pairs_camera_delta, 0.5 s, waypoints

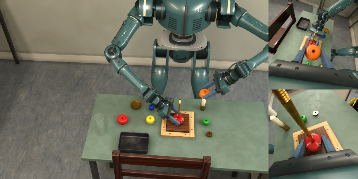R 232 151 1806, 73 58 35, -24 71 -66, 55. L 346 15 1665, -70 50 51, 0 -71 70, 49. Base. Camera 1464, -3 -70 -72

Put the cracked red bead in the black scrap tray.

R: position x=-3 y=-52 z=-54 rotation rx=-0.1 ry=+0.0 rz=+0.0 grip=-10 | L: position x=+0 y=+0 z=+0 grip=-10 | base forward=+0 left=+0 turn_left=+0.0
